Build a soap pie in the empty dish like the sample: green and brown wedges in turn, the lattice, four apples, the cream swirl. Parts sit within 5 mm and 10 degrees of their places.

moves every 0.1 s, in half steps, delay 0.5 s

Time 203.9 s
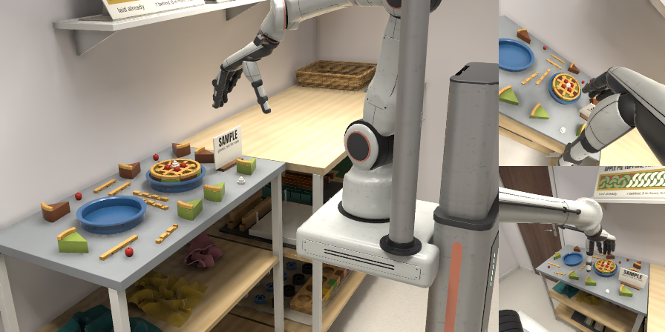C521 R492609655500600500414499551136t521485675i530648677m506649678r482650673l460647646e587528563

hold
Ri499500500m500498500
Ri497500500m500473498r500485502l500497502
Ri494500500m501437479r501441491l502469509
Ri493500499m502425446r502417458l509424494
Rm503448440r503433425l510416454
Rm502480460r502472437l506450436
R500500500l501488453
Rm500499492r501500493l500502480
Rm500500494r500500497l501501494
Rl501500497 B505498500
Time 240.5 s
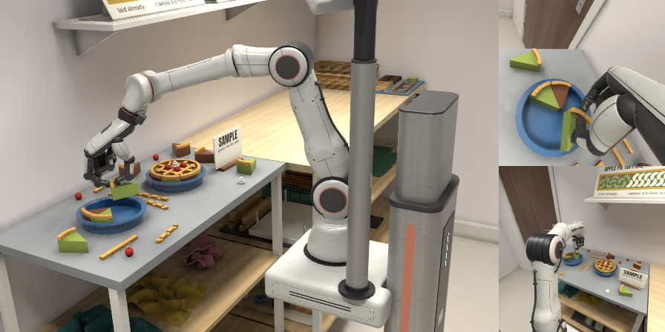C521 R399656621508600499401508488002t525549654i526581656m509564589r486561580l469559572e527572608

hold
R500498500
hold
hold
R503506503502500504500
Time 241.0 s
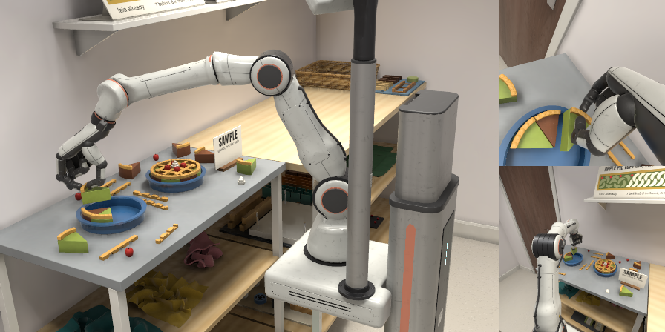C521 R383656617506600499401506509002t525549654i526581656m509564589r486561580l469559572e515577606

R505514504502500507500
R506522502
R507528501
R507532498
R505530497
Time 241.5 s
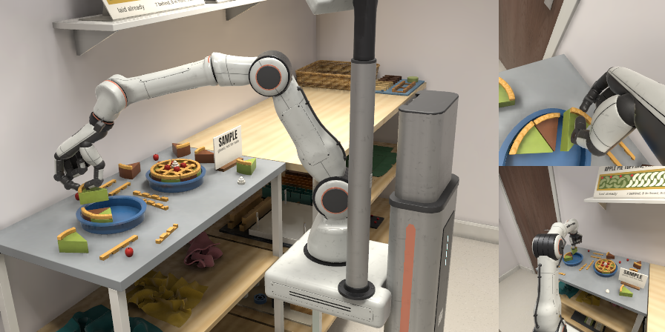C521 R382656616505600499401505510002t525549654i526581656m509564589r486561580l469559572e514577606

R504526495
R501520496500502500500
R500514497
R501510498500500500500
hold
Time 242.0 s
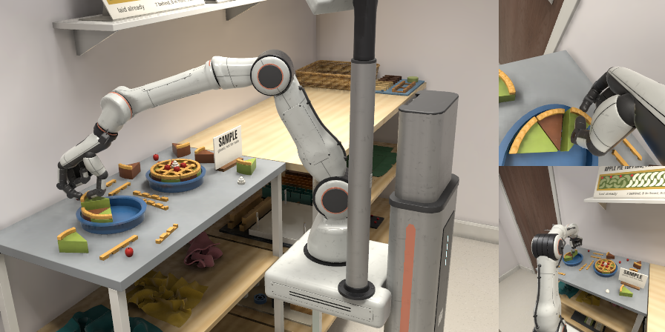C521 R383664616503600500401503510002t525549654i526581656m509564589r486561580l469559572e515577606

hold
Rt500505498i501495498
Rt500502499i500498499
Rt500499500i500501500
Rt500499500
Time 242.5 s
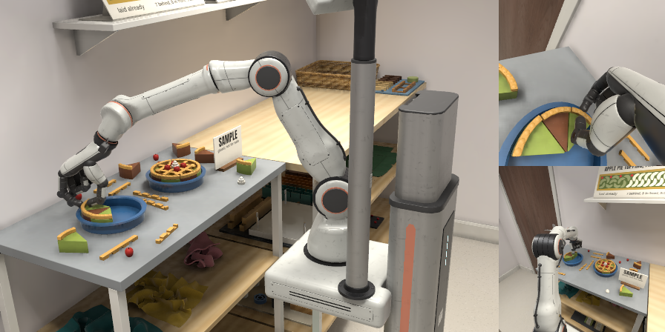C521 R382668615503600500401503511002t525549654i526581656m509564589r486561580l469559572e513578606

Rt500498500i500502500
Rt500497500i499503500
Rt500494501i499507500m500499503r500499502l500499502
Rt500494501m500499508r500498506l500499504
Rt500494501m500498510r500499505l500498504
R504500501m500499510r500498509l502496505
Rt500497501m499500507l501498505
Rt500498502m500500503r500499506
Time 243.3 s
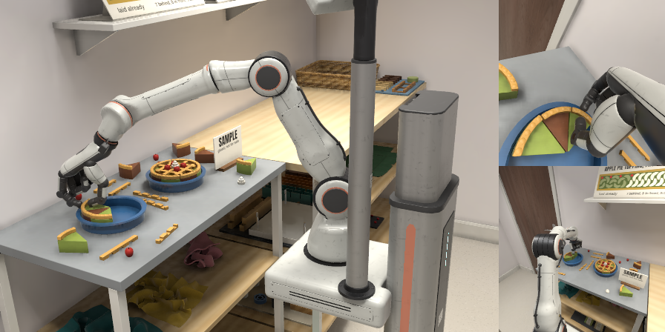C521 R382669615503600500401503511006t524547654i525583656m509564589r486561580l469559572e513578606

Rm500501503r500500503l500500503
Rl501500503
hold
R502498501l500500502
R502486501t500499501l500500501
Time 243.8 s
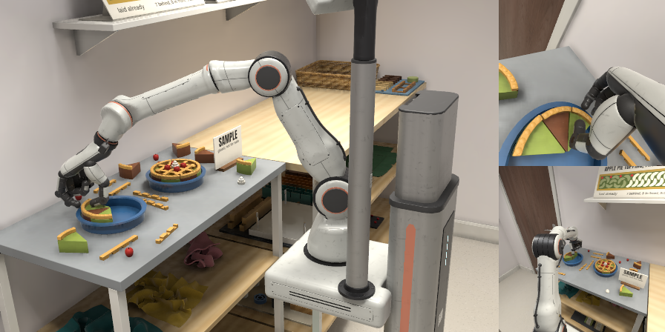C521 R382669615503600500401503511013t524541654i525589656m509561602r486557590l470555580e513578606

R503472505500498500500
R506458518503492500500t500502500
R506458536507484501500t500503500
R508474556510476501500t500503499
R511490571513470500500
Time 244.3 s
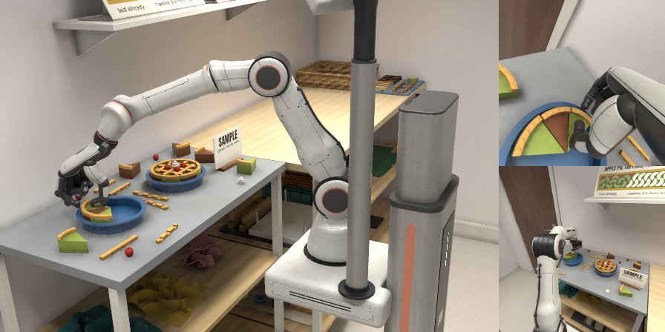C521 R382668615503600500401503511014t524540655i525590656m509562605r486557593l470555584e513578606

R511498580513466500500
R512498583513466500500
R513498584514464502500
R514498582515464504500
R514500582515466504500
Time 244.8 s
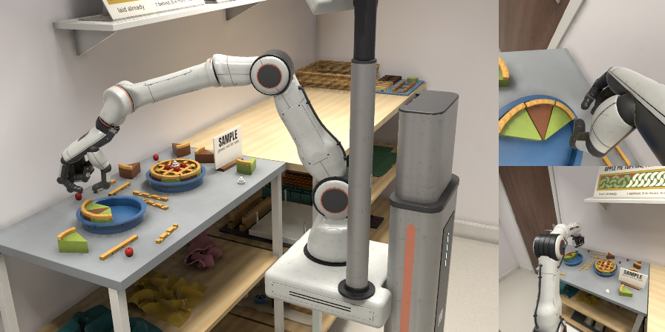C521 R384661625503600507400503496012t524543655i525590656m509562605r486557593l470555584e515577608

R513500584513466506500
R514500582513464506500
R516500584515466507500
R516500584514466509500
R515500585511466509500
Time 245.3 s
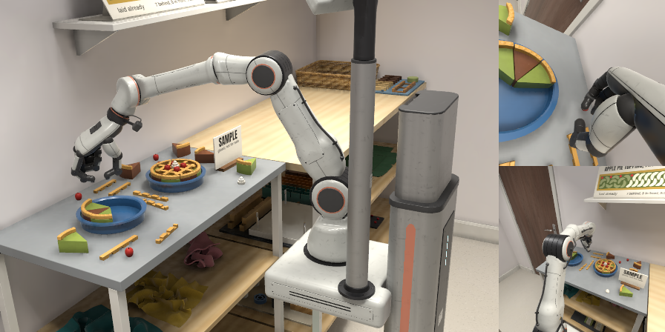C521 R386661648496598520407504464011t524543654i525590656m509562605r486557593l470555584e513579615

R515500585511466509500
R514500580511466509500
R512500570509470508500
R509500557508478506500
R509500542506484505500
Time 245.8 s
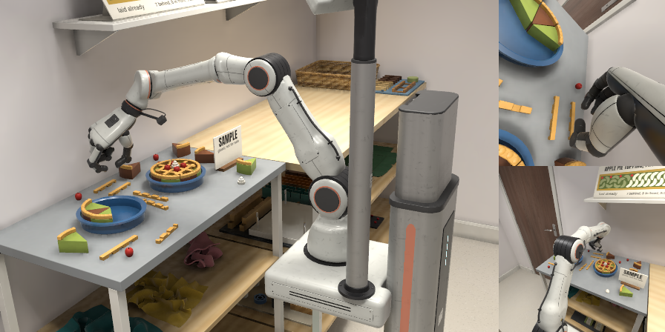C521 R389661671481594530423505436011t524543654i525590656m509562605r486557593l470555584e512582625

R508500528502490504500
R504500514502496501500
hold
hold
R501498498500500500500
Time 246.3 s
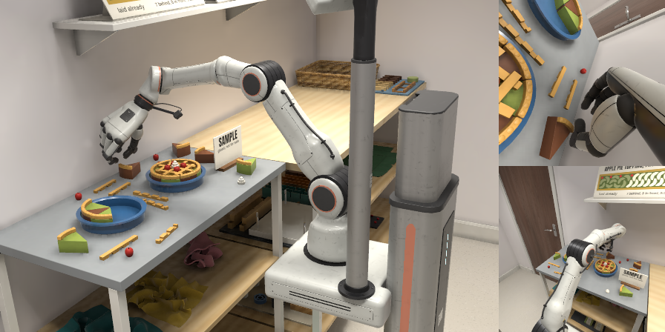C521 R391661690466589530443506418011t524543654i525590656m509562605r486557593l470555584e509589636

hold
R503500500
R506506502
R509514502500498500500
R509522502
R507526501
R504524501
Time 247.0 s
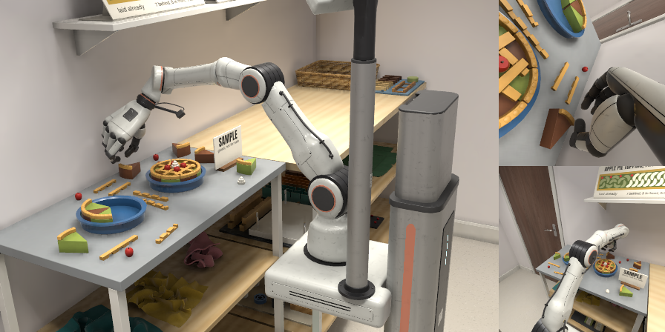C521 R391661693464588530446506416011t524543654i525590656m509562605r486557593l470555584e508591639

R503520500
R501514498
R501510498
hold
hold
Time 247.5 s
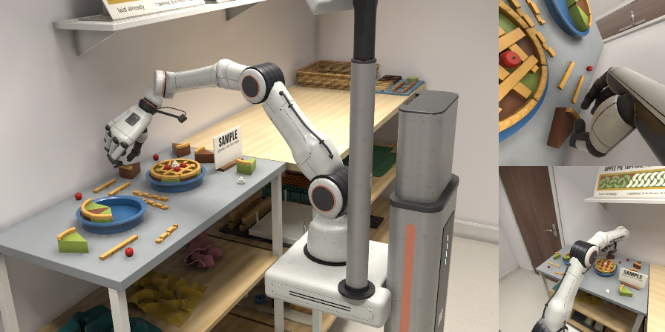C521 R393666693464589529446506416011t524543654i525590656m509562605r486557593l470555584e508591639

Rt500501501i500497500
Rt500503501i500495500
hold
Rt501504500i501495500
Ri501495500
